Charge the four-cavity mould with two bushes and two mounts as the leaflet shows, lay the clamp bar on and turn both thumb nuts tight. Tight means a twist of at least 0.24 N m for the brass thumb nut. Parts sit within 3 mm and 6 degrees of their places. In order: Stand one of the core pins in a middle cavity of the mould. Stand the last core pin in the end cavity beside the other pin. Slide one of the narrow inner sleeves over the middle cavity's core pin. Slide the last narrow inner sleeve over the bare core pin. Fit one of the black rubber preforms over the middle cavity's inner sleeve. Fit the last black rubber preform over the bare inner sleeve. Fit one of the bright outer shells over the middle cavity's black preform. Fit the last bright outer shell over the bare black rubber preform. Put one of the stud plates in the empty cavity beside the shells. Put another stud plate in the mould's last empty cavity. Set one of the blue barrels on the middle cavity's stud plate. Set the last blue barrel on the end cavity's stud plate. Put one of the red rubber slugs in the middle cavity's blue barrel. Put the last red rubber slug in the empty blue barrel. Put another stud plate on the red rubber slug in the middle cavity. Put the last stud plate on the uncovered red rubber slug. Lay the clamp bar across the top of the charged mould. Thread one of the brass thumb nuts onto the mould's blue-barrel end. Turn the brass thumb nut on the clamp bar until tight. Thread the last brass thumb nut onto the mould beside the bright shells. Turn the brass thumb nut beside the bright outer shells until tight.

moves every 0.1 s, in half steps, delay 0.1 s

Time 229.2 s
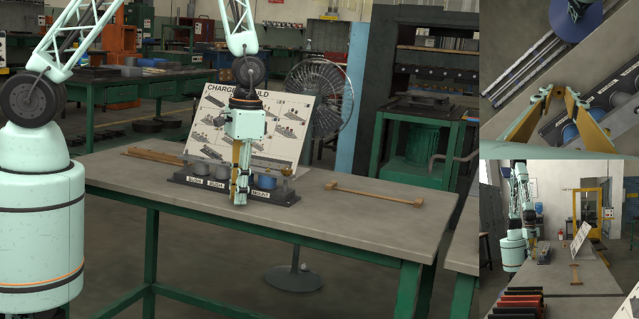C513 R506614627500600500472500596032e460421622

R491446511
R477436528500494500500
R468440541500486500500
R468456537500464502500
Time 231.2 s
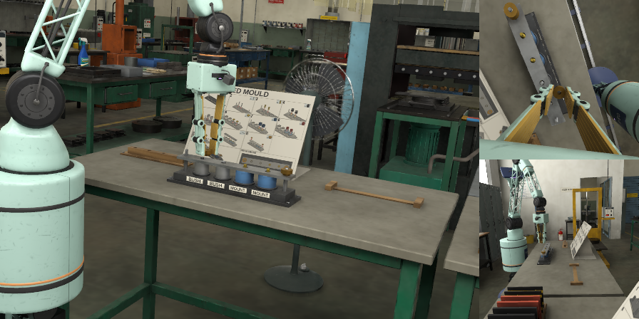C513 R480589658500600499423499436032e423404635

R470488537504432502500
R470490537502432502500
R470490535502432502500
R472490533502432502500
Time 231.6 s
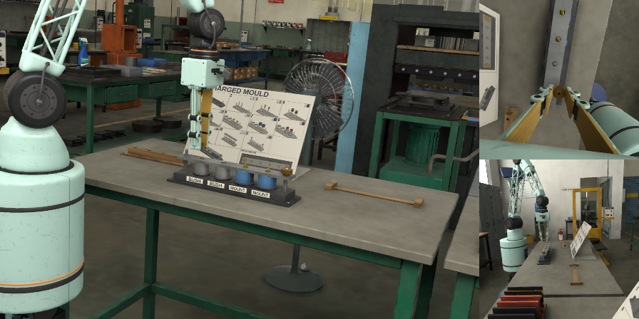C513 R474587666501600499464499407032e418403637

R475492530504434502500
R477496528502434502500
R479498524502438502500
R479502526502452502500
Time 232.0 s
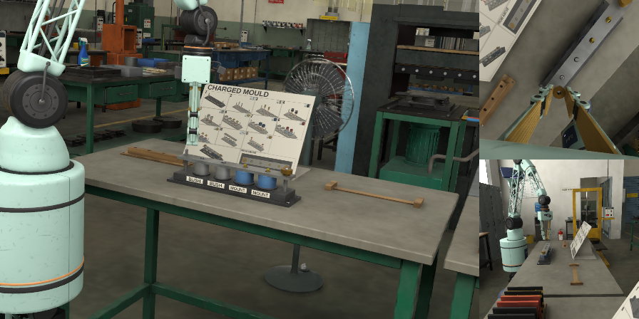C513 R468585672501600499513499401032e413402639

R479506526502470502500
R484514518502486502500
R491518509
R498512502
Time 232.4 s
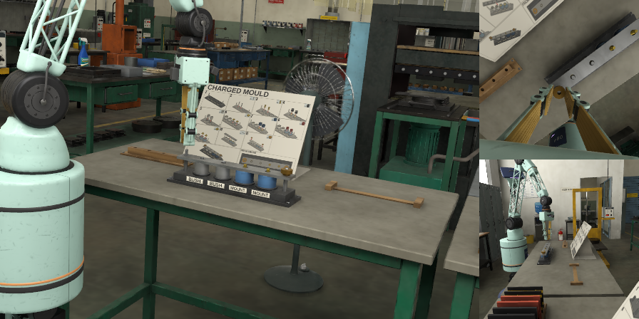C513 R464588676500600499532499405032e413402642

hold
hold
hold
hold
hold
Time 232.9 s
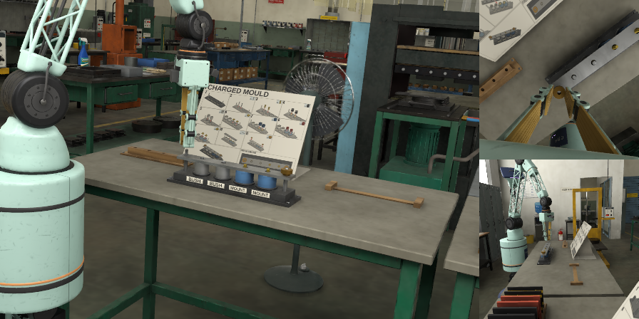C513 R464589676499600500532500405032e414403643

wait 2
R502504500
R502506500
R502508500
R500508500
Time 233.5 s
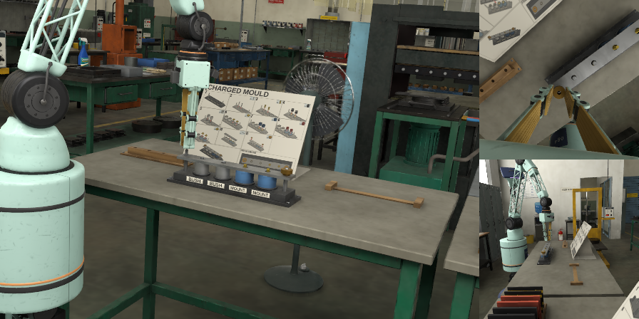C513 R465590677499600500532500405032e415403643

R500510500
R500510500
R500508500
R500508500500500498500
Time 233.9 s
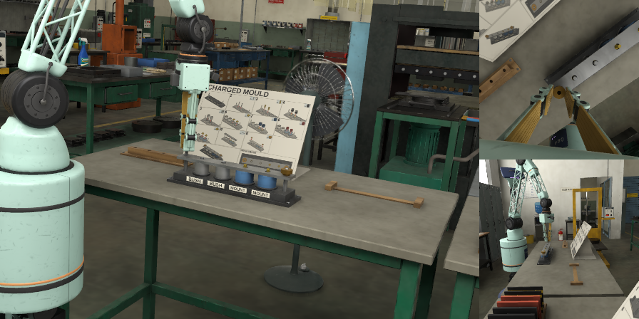C513 R465592677499600500532500405032e417404645

R500508500
R500510500
R500510500
R500508500
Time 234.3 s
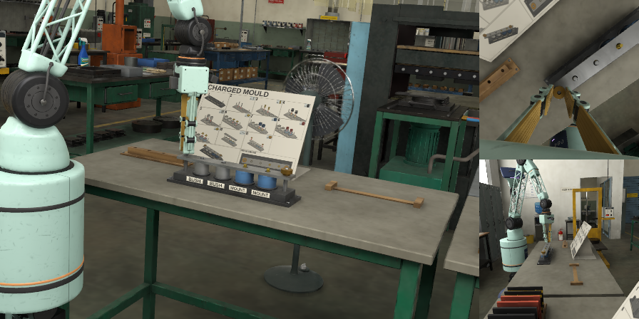C513 R465594677500600500532500405032e418404646

hold
R500500500
hold
hold
hold
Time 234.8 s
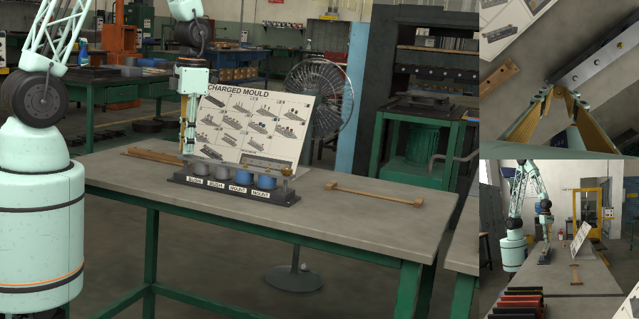C513 R464594677500600500532500405032e419405646

hold
hold
R502500500500534500500
R502500500500568500500
R502500500500582500500
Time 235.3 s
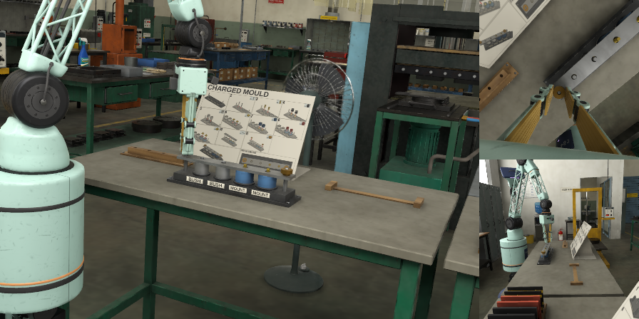C513 R465594677500600500516500401032e419405646

R502500500500584500500
R502500500500584500500
R502500500500582500500
R502500500500582498500
